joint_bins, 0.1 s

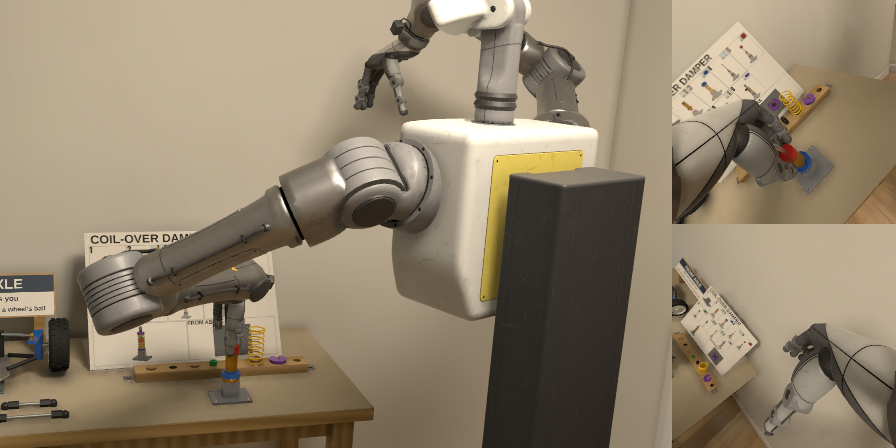R joints 94 74 -47 110 -94 98 -122, 524 -202 584, 0 0 -100, 100 0 0, 104, tips 9 -10 133, 25 112 135, 7 113 135, -11 113 131. L joints 38 52 -66 121 30 -56 44, 551 128 112, -1 0 -100, -79 61 1, 32, tips 15 -27 134, 26 -75 135, 6 -75 136, -11 -43 71. Torso joints 831. Base. Camera -839 1092 734, 74 -64 -21, -65 -76 6

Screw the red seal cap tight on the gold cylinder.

128 128 128 128 128 128 128 255 128 128 128 128 128 128 128 128 128 128 128 128 121 115 133 128 109 97 159 79 128 128 128 128 128 128 128 128 128 128 128 128 128 128 128 128
